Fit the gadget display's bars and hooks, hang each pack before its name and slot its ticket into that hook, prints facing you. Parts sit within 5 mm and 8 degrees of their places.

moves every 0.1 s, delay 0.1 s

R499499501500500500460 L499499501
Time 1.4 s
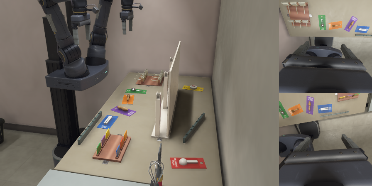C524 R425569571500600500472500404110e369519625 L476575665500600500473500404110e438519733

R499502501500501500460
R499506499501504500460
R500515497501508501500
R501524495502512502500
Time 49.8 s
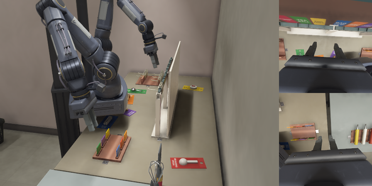C524 R453627459525597495480500402024e408524518 L520615615528595489477495403059e453509651

L499515557
L499515557501499500500
L497516558
L497516557
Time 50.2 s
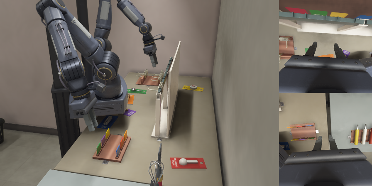C524 R453627459525597495480500402024e408524518 L520622639528596489477495403059e450510659

L497517556
L496517556501500500500
L495517555
L494518556501500499500
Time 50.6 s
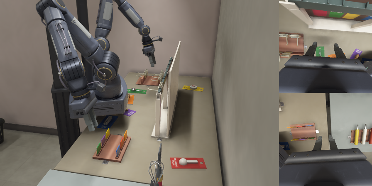C524 R453627459525597495480500402024e408524518 L519629662528596490478496403059e451513666

L492518555501500499500
L491518555501499499500
L490518555501499499500
L489519556
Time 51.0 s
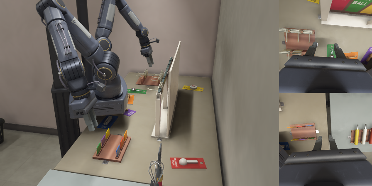C524 R453627459525597494480500402024e408524518 L515636685529595490478497402059e453518675

L488518553501500499500
L486519554501500498500
L485518552501499498500
L483518551501499498500
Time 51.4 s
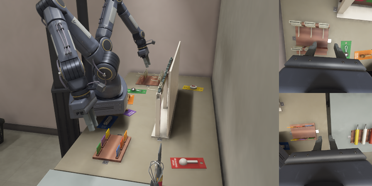C524 R453627459525597494480500402024e408524518 L510645708531595491479498402059e453525687

L484519547
L488524535501500499500
L492527524501500499500
L497523510
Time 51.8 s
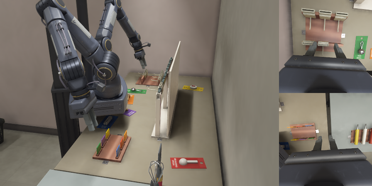C524 R453627459525597494480500402024e408524518 L504654726533594492479499402059e451534697

L499517503
L500508499
hold
hold
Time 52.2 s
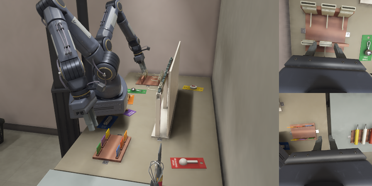C524 R453627459525597494480500402024e408524518 L504660727533594492479499402059e452540702

hold
L500504499
L501509498501499499500
L501511498
L500510499
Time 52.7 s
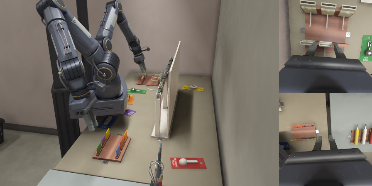C524 R453627459525597494480500402024e408524518 L504662727534594493480500402059e452541703

L500506499
L500502500500500500471
L500500500
hold
hold
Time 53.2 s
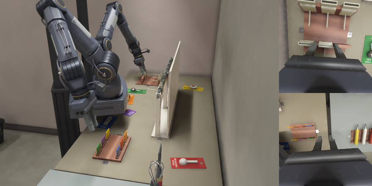C524 R453627459525597494480500402024e408524518 L504665727534594493480500402059e452543704

L500500499
hold
hold
hold
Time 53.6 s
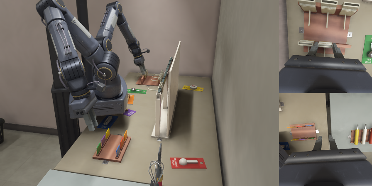C524 R453627459525597494480500402024e408524518 L504665727534594493480500402049e452543704

L500493500
L500485499
L501474497
L503467492
L508468480500500501500
